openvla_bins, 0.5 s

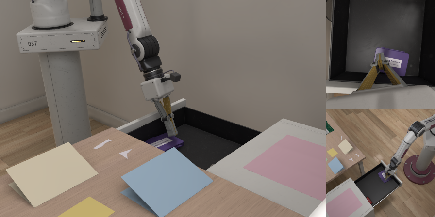R 28 73 1208, 31 94 13, -49 28 -82, 0. Camera 605, -5 -91 -41

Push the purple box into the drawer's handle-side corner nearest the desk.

131 125 137 128 125 127 0
